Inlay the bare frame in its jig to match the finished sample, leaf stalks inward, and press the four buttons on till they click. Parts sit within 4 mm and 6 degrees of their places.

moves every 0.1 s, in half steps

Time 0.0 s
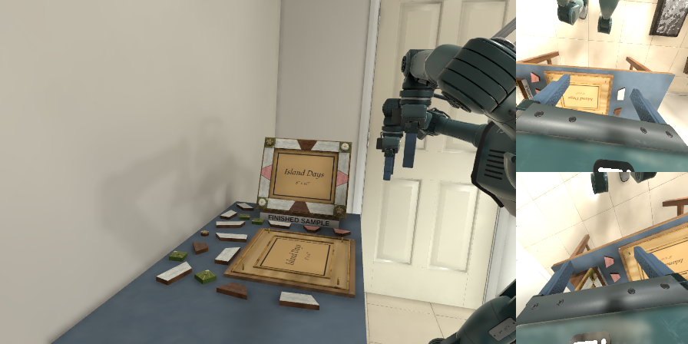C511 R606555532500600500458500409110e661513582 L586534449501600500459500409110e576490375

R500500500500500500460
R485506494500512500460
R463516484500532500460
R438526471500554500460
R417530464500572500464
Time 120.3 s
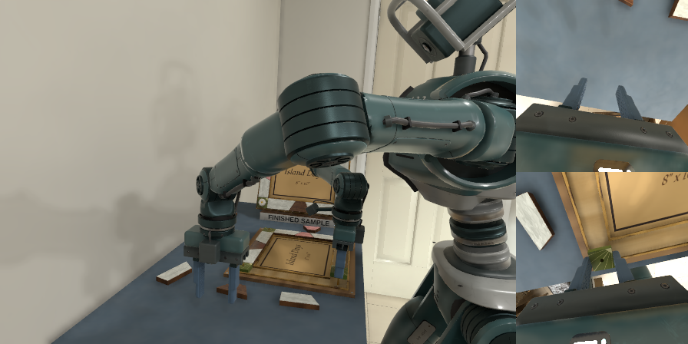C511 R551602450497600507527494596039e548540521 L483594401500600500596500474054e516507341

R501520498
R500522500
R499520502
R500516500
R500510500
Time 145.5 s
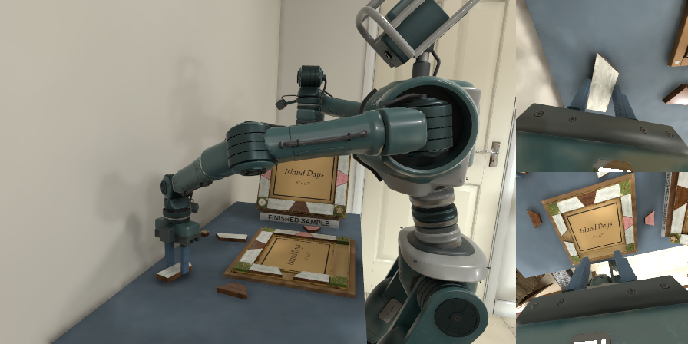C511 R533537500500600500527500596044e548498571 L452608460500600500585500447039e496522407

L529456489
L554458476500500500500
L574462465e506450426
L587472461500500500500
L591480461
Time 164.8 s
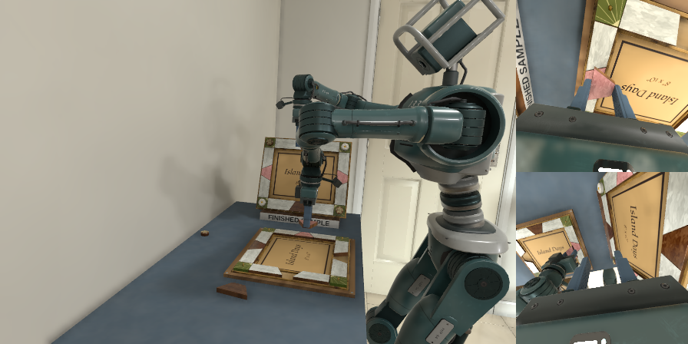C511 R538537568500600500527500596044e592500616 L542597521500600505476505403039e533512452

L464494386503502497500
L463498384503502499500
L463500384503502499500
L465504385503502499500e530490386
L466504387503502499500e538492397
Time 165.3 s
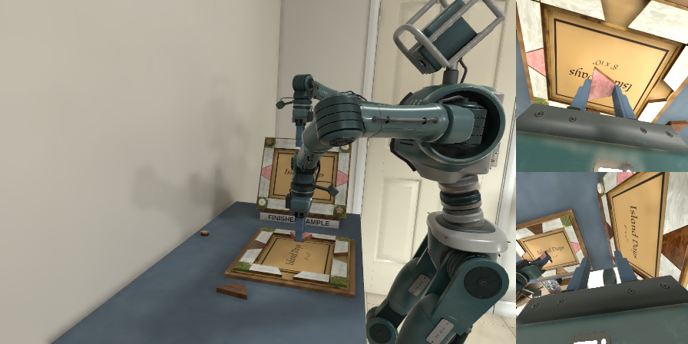C511 R538536568500600500527500596044e592499616 L532597489502600509475509404039e538509420

L465506385503500499500e546496398
L466510387503500497500e551502407
L468516397503502499500e548502425
L472522414503502499500
L481526439
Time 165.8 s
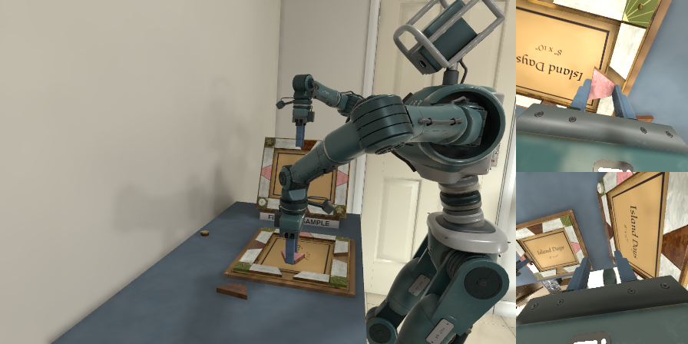C511 R538537568500600500527500596044e592499616 L524601462503599512474513404039e550509397

L488526462
L495516482
hold
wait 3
L499500502
hold
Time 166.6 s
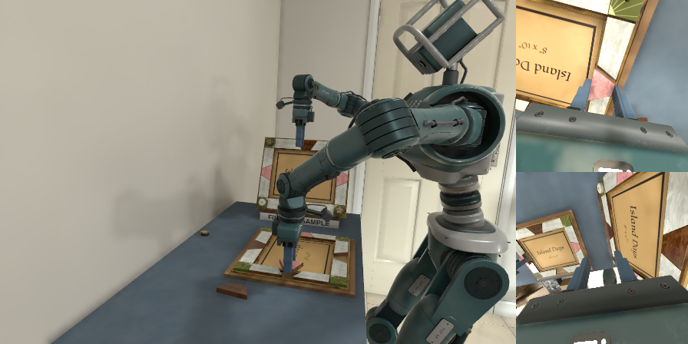C511 R538537568500600500527500596044e592499616 L523604459503599512474512404039e552511395

L499500502
hold
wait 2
L500508500
L501518498
L501520498
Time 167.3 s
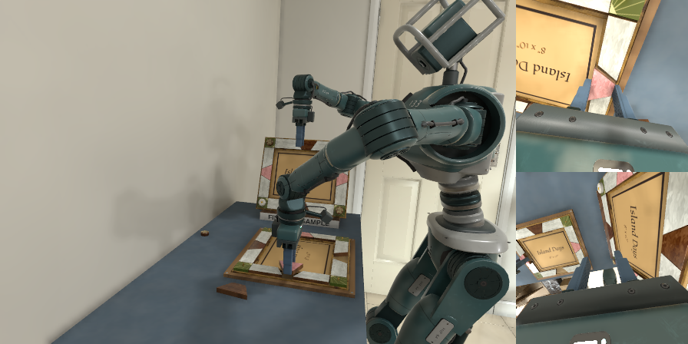C511 R538537568500600500527500596044e592499616 L523605459503599512474512404039e552512395

L499514497
L500508496
L499504493
L498504495493498501500
L500504500485498504500
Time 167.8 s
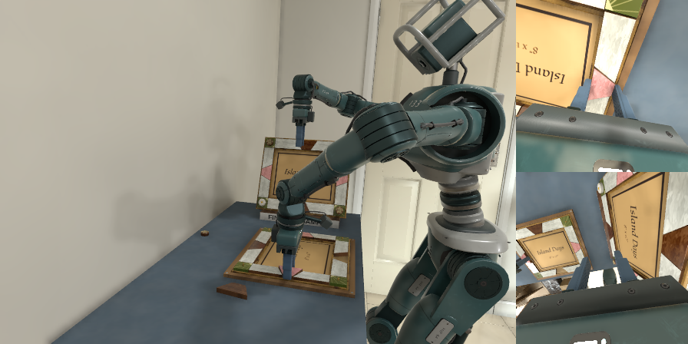C511 R538537568500600500527500596044e592499616 L523608458503599510474510404039e551512396

L499504502483500504500
L499504502488500503500
hold
hold
hold
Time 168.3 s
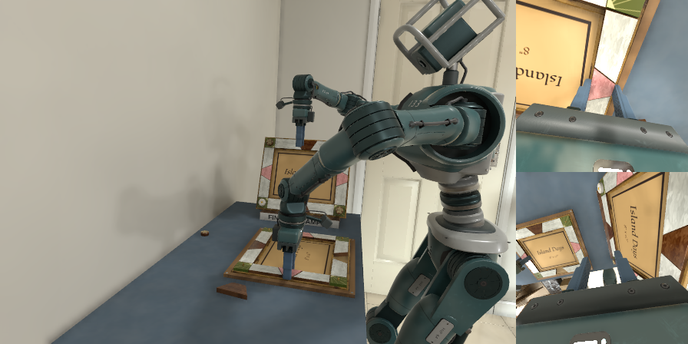C511 R538537568500600500527500596044e592499616 L523609458500600501474501403039e548512400

L502500501500500500510
L500500500500500500509
L500500500
hold
L502494501
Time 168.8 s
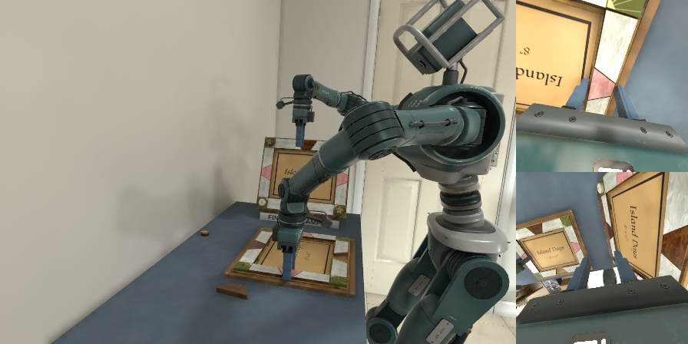C511 R538537568500600500527500596044e592499616 L523609458500600501474501403048e548512400

L502480501
L493464497501502503500
L480454491502504505500
L459456478502506510506
L431466463504508515500e517482481
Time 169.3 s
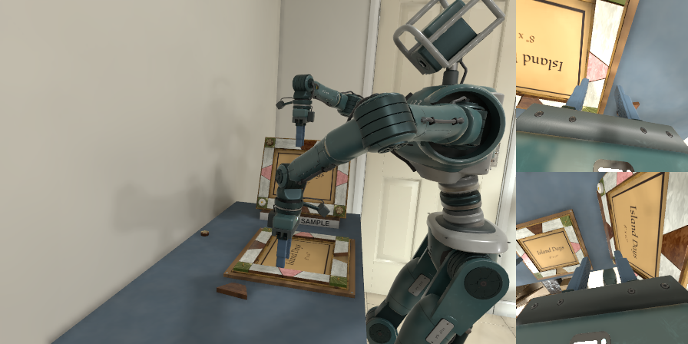C511 R538537568500600500527500596044e592499616 L518600456496600502472501404048e551509396

L411482453505510518500
L402496449505510518500
L410508452506510516500
L420520459504510515500
L440530467503508512500
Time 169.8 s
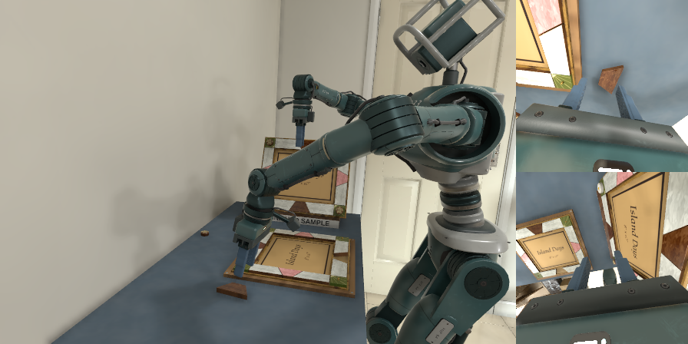C511 R538537568500600500527500596044e592499616 L494599443481598508463501407054e553509393

L466534483503504508500
L485526494
hold
L500502500499500502500
hold
